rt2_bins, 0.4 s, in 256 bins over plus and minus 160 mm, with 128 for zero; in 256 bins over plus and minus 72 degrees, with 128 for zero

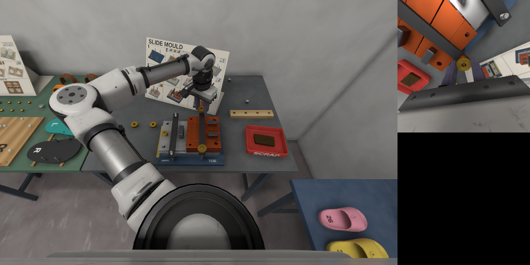R 731 -12 108, 0 0 -100, 57 82 0, 31. Base. Head 0 54. Camera 243 1 609, 58 0 -81, 0 -100 0

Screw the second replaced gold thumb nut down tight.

0 128 128 128 128 129 42 255 128 128 128 128 128
